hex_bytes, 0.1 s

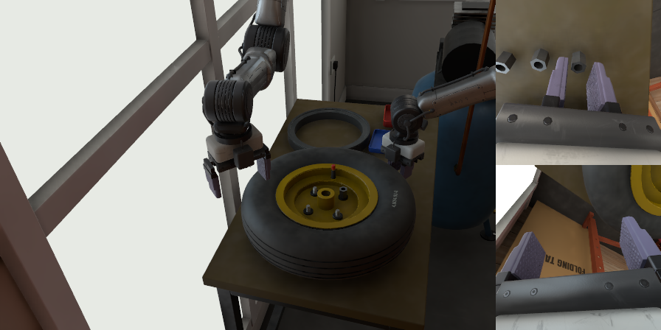R -72 572 742, 0 100 0, 90 0 43, 94. L 325 795 1013, 0 100 0, 59 0 -80, 26. Camera 837, -6 59 81, 100 10 0

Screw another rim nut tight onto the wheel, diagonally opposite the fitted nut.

80080080080080080000A7FE80083E800800800B89
